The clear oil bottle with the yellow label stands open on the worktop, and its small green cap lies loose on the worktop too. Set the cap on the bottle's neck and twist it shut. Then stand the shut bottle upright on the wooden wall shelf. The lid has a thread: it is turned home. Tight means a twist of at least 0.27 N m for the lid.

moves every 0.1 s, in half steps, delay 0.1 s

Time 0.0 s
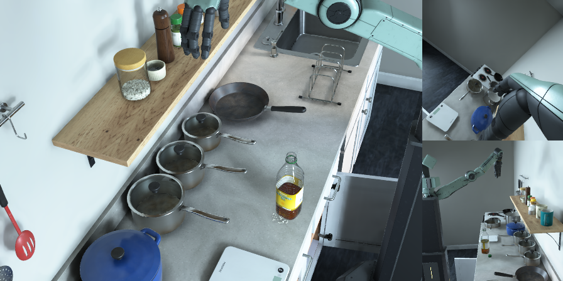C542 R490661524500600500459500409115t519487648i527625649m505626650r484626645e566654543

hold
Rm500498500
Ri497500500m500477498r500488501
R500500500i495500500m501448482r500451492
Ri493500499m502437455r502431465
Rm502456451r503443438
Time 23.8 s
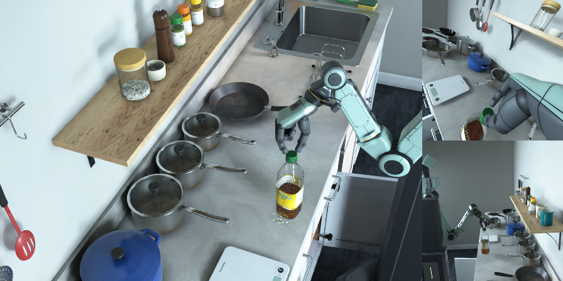C542 R544781550501598480400500495009t519536648i521577650m508552589r487548580e625790545

hold
hold
R500510500499500498500
R500524500
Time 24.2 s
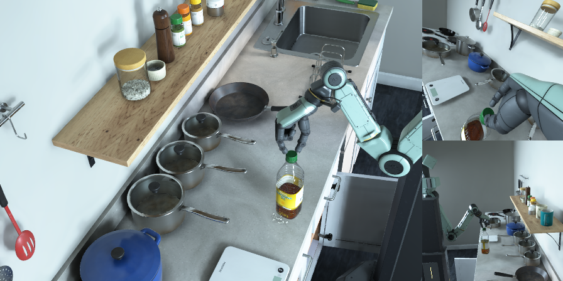C542 R544781550501598479400500496009t519536648i521577650m508552589r487548580e625790545

R500530500
R500532500
R499540498t500499501
R497548497
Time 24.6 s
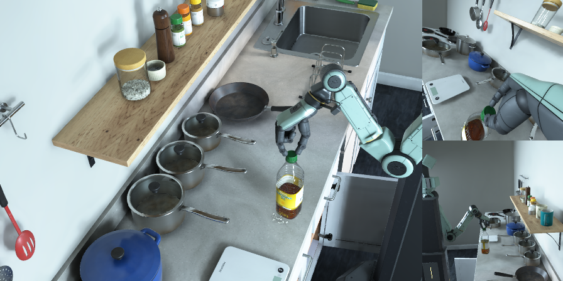C542 R544783551501598479400500496009t520537648i521577650m508552589r487548580e627791544

R497550497499510496500i500498500
R497550497499522496500t498498502
R498550494499528496500t497497502i499498500
R498550494501530496500
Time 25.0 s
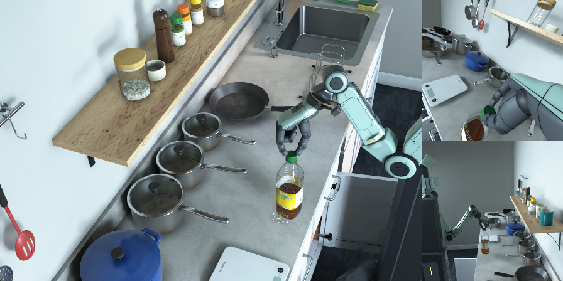C542 R544784551499598479400499500009t521537648i521578650m508552589r487548580e628791543

R496550495501532497500i499497499
R496550495501532497500t498496502
R496550495499532496500t499495502i499497499
R494550496499532496500i499496500
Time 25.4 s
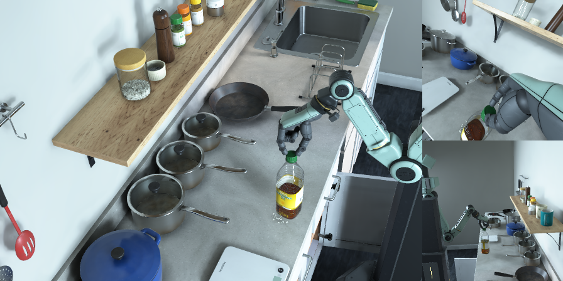C542 R544783550494598480403499525008t519538648i521578650m508552589r487548580e631793539

R495550498501532497500t501494503
R494550496501532497500t502494503i499496500
R496552495501534496500t503494503i499496499
R494552496499534496500t504493503
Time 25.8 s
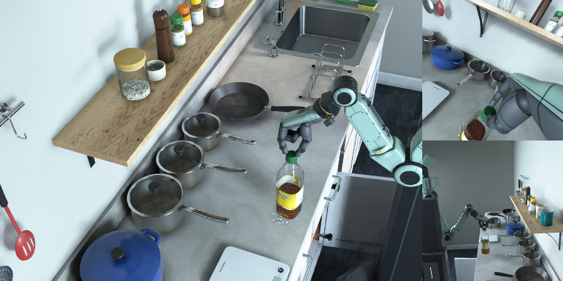C542 R544783550489598481411499545008t516538648i521577651m508552589r487548580e633793536

R494552496499532498500t506492503
R494552494501532497500
R493554492501534496500t508492503
R493554492501534496500t508492502
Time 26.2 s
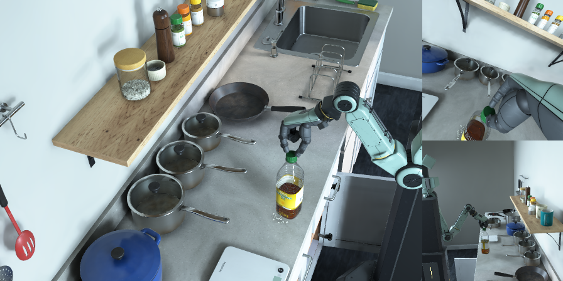C542 R544783551485598483423499564007t515537649i521574649m508552589r487548580e633794534

R491554492501532496500t509492502i498501500
R489554493501532496500i498503501
R489554493501524496500t508495502i498505501
R488552496503512497500i497507502
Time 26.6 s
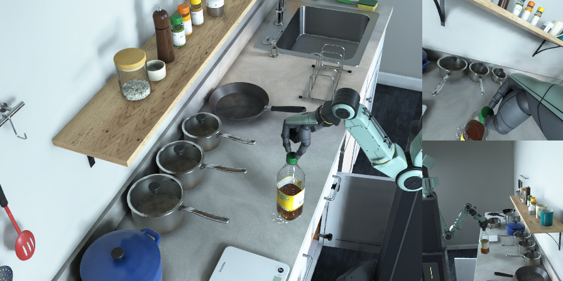C542 R545783550482597486440501580009t520533649i522570648m508552589r487548580e631793531

Rt504498501i497510502
Rt502499501i496510503
R491548499t496499501i499503500
R493544498t494495502i500501500
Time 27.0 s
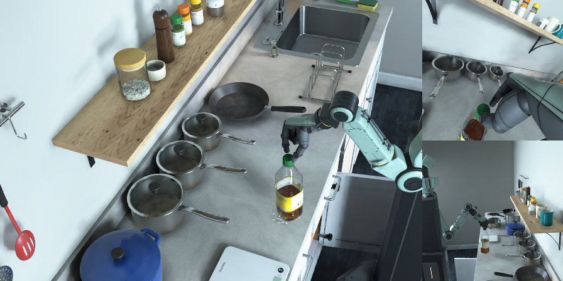C542 R544784550481597486443501582013t532534649i520579651m508552589r487548580e631793531

R496524501t491490502i500504499
R499500503t487484502i499507500
R497488503t485484500i499507499
R498484501t486488499
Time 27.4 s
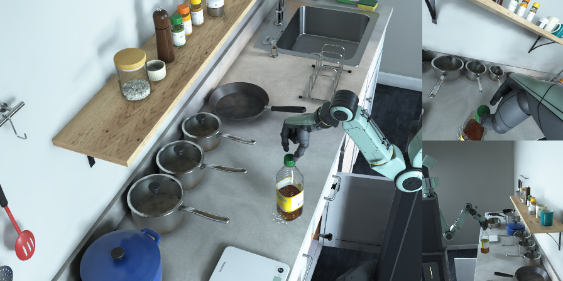C542 R544783550483598486444502583021t526528650i520583650m508552589r487548580e630793531

R502486499i500502500
Rt500504499
R502498499500500500500t505508499
hold
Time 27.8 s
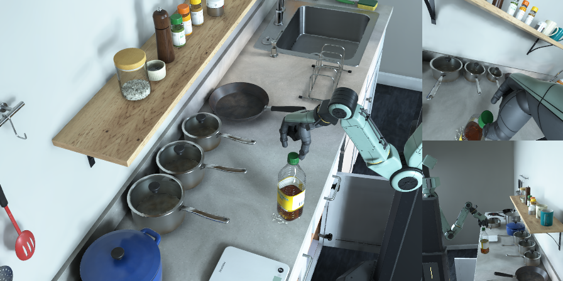C542 R544780550483598488444500583033t514518649i520587650m508552589r487548580e628792531

Rt503504500
hold
R502502499500496500500t501500500i500498500
R506508494500472500500t500503500i500495500
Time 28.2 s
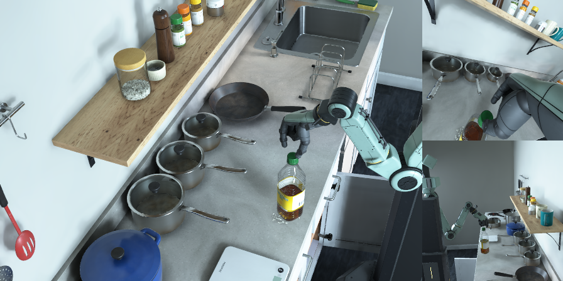C542 R544781550483598488444501583026t519525648i520587650m508552589r487548580e628792531

R505514490501446502500t500506500i501492500
R502510495501436502500t500509500i500495500
R500504500500438500500t500504500i500495500
R498500501498462501500t500503500i500496500
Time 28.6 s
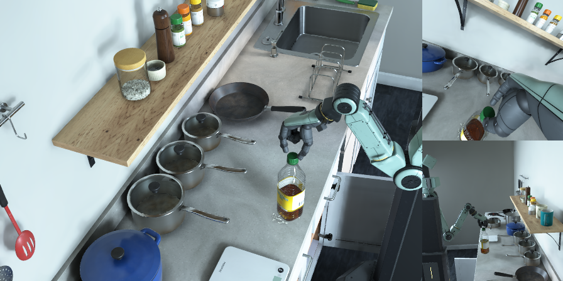C542 R545782549488598484420500560017t519531649i520580650m508552589r487548580e632793534

R498500501499486503500t500503500
Rt501504499i501495499
Rt501515496i502485495m500500497r500501497
R502508499t500501500i500501500m499500501r500500501
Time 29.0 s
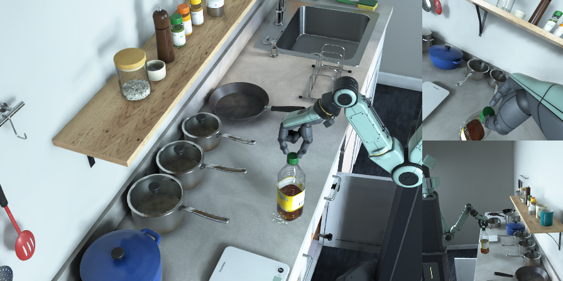C542 R545783549490598481411500545010t520535648i521576650m508552589r487548580e632793536

R500518500t500501500i500499500m499500500r500500499
R500526500t499494502i498510503m500500502r500500502
R499538498t499494502i498512503
R496546499t499493502i498515504r500500501
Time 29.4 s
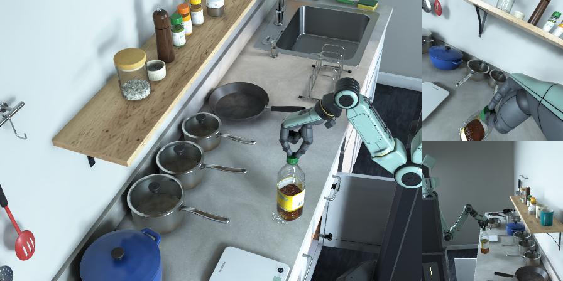C542 R545783549489598481411498545000t520540647i522566647m508552589r487549579e634794535

R494554500500504494500t498492503i497517505
R493556498500512494500t498491503i497519505
R493556498500522494500t497490503i496521505
R493556498500528494500t498489503i496523505
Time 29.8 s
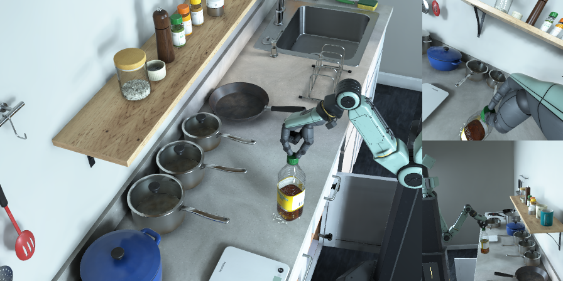C542 R545783548488598482412498547000t520541647i523567647m508552590r487549580e635794535

R492556496500530494500t499487503i496525505
R492556496500530494500t500486504i495526505
R490556497500530494500t501485504i495528505
R491556499500528494500t502483504i494529505
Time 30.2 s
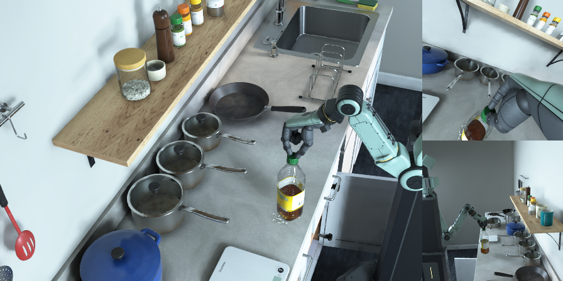C542 R545783548484597484424498565000t517542647i522568648m508552590r487549580e635794533

R490558497500528494500t504482504i494530504
R491558499499530492500t505481504i494531504
R493558498497528492500t507480503i494532503
R493558498497518492500t509480504i494533503
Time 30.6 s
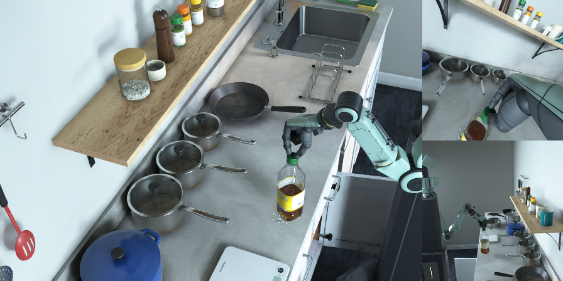C542 R545783548480597488439498579002t514540648i522570649m508552590r487549580e633794530

R495560498499508492500t505491501i494533502
Rt499508498
Rt497513498i498499500
R501540496i501473504
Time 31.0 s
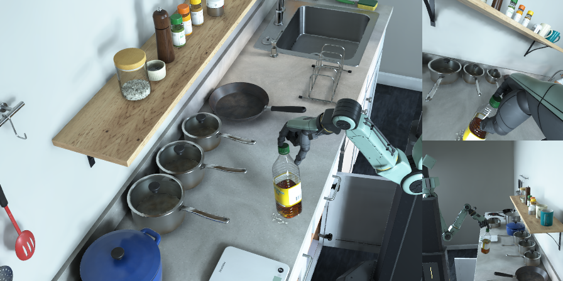C542 R544785549478597493446494584042t522526651i516621649m508552590r487549580e635794529

R504528494t499499499i502491503
R507506496t501509496i504478505m500500497r500500497
R506488498t502523491i504462504m500499496r500500496
R503480501t504532487i504451500m500500496
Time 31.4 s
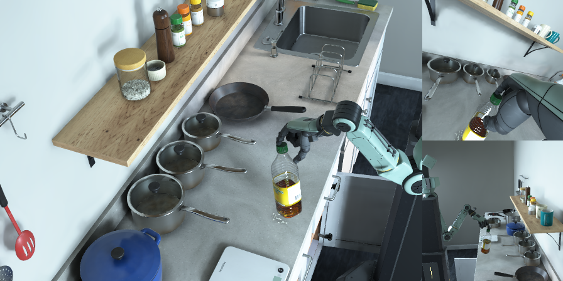C542 R544785549479598494446494584033t520534648i518620649m508552589r487549579e635794529

R503486501t503522491i503464497m500500496r500500497
R502492499t498477508i499497498m500500503r500500504
Rt497466511m500500503
R502500499497500499500t497468508i498512500
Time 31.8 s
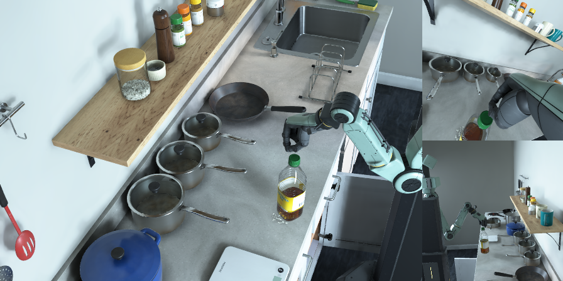C542 R545781549482598490446499584000t522557641i522575650m508552585r487549576e630793530

Rm500501502r500500501
hold
hold
R500500500
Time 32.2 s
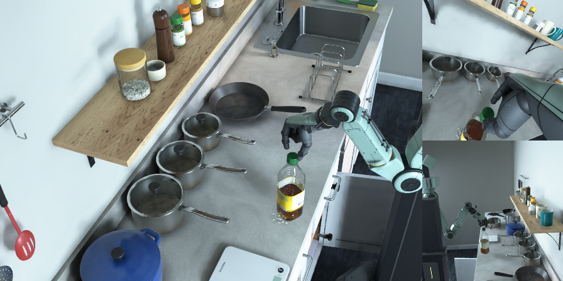C542 R545781548483598489446500584025t519526649i520587650m508552589r487549580e629793530

hold
hold
hold
hold
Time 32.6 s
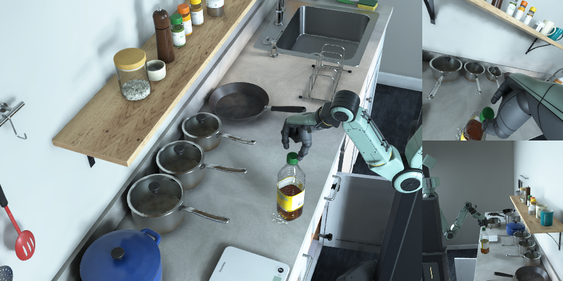C542 R545781548483598489446500584026t519525649i520587650m508553589r487549580e629793530

R499502503501482497500t500505500i500497500
R498504505503462497500t500508500i500493500
R498504505503456497500t500506500i501490500
R498502501503456497500t500505500i500494500
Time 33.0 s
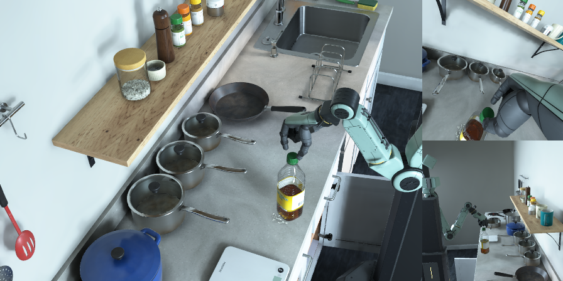C542 R545781549486598488435500576020t520529649i520584650m508553589r487549580e630793531

R497502499505456496500t500504500i501495500
R497502499505456496500t500504500i500497500
R497502499504456499500t500504499i501495499r500500499
R498502501504458499500t501514496i502485496m500500497r500500497
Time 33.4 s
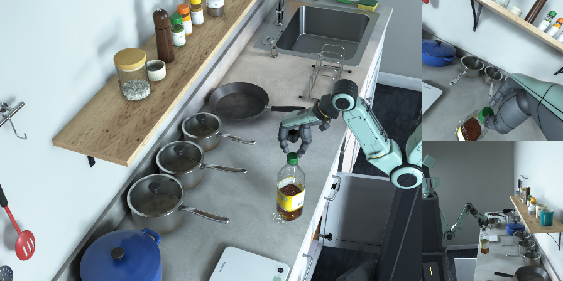C542 R544782549493599488413500549010t520535649i521576650m508553589r487549580e629793535

R501502502502474499500t500501500i500499500m499500500r500499500
R500504500t500506499i500495499m500500499r500500499
R499510498t499494502i498508502m500500502r500500501
R499516498i499506501
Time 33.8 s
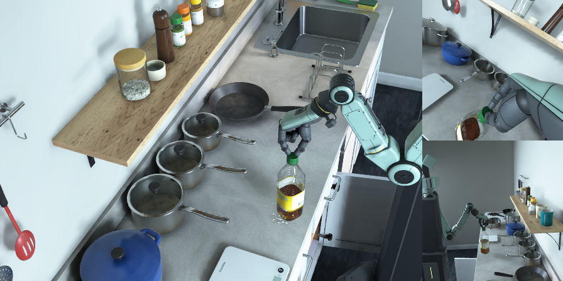C542 R544782549496599488405500531000t520542648i522569649m508553588r487548579e629792537

R498528501t500494501r500500501
R494540502t500493502i499506502
R492550503t500491502i499507501
R492556503t500491503i499508502
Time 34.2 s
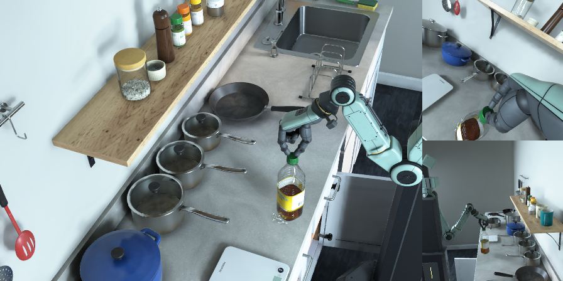C542 R544783549495599488405499531001t520542647i522571649m508553590r487548579e630792537

R492558503t499490503i498509502
Rt500492503i499506502
R490558501t500501501i500498500m500500498r500500498
Rt501508498i501491497m500499496r500500496
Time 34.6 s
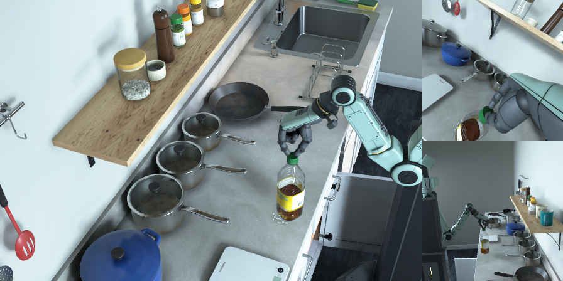C542 R544783549495599488405498531001t520542647i522571649m508553590r487548579e630792537

R492558501t501510498i501490497
R494556500499510496500t501508498i501492497m500500496r500500496
R493552498499520496500m500500496r500500497
R492552496501526497500t500502501i500498500m500500496r500500497
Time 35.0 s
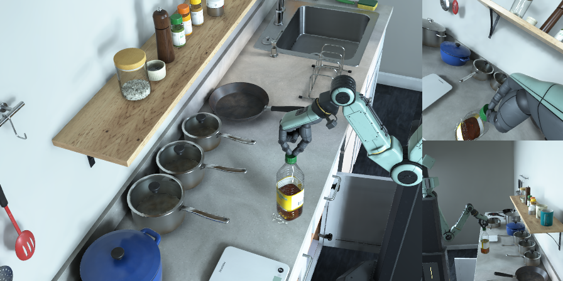C542 R545783550495599488406499534000t521548644i523565647m508552585r487548575e630793536

R492550494501526497500t500502501i500497500m500500496r500501497
R492548496501524496500t500503501i500497500m500500496r500501497
R493548498500524494500t500501501i500499500m500500496r500501497
R493548498t501498502i500502501m500500497r500501497
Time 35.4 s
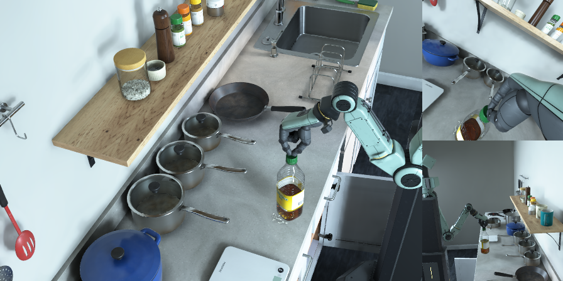C542 R544783549492599490414498550000t520550644i523563646m508552580r487549571e631793534

R493548498501506496500t500495503i499504502m500501497r500501498
Rt501493503i499506502r500502499
Rt500492504i498507503m500501500r500501500
R493546498m500500502r500500501
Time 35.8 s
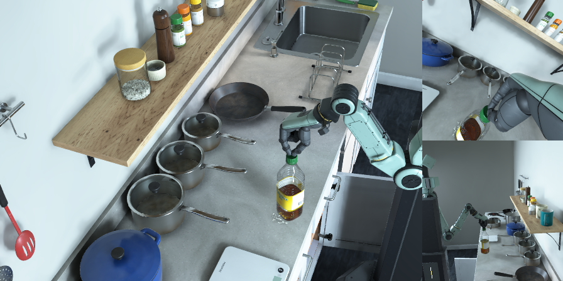C542 R544783549491599490417498556000t520550644i523563646m508553576r487551568e631793533

R496534499498500494500t500489504i498510503r500499504
R498520501498498494500t500484504i498515503m500499509r500499506
R497508499501496496500t500480504i497518503m500499506r500499507
R499498498501494497500t500480504i497518503r500499507
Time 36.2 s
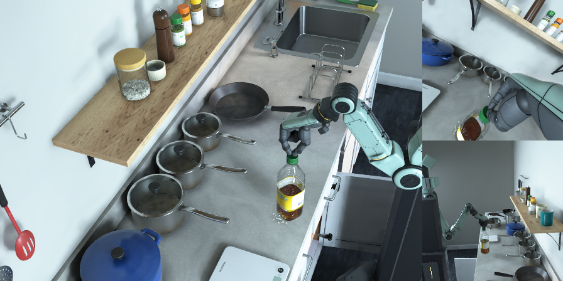C542 R544783549492599489416499555000t520549644i522566647m508553580r487550572e630793534

R503494497501490497500t500481504i498516503m500500503r500499505
R504494499504484499500t500486502i500504501r500499503
R502496499504474499500t500494501i500499500
R498498501504464499500t500502500m499500503
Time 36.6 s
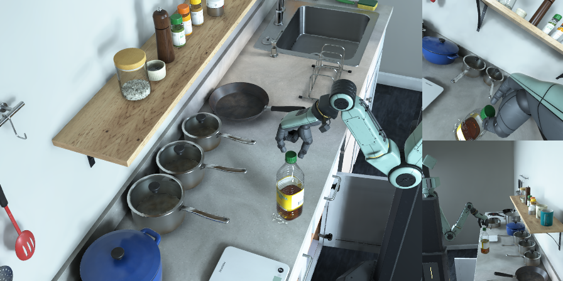C542 R544782549495599491412500548024t520526649i520586650m508552586r487549579e628792534

R496502501504460499500t500505500i500498500
R497502499504462499500m500500503
R501502497502476499500
hold
